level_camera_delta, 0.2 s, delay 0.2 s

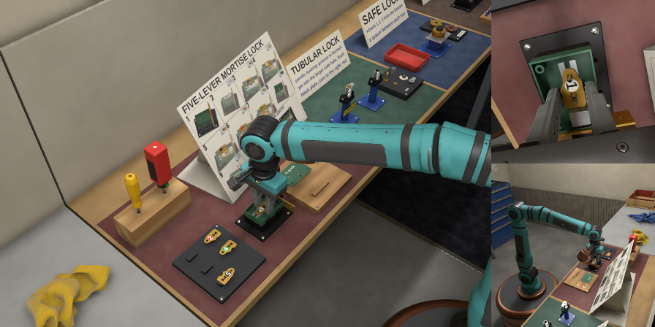R 20 963 822, 0 100 0, -75 0 66, 27. Base. Camera 1014, -2 70 71, 100 3 0

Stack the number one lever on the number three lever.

R494466488500500500500 B500500500
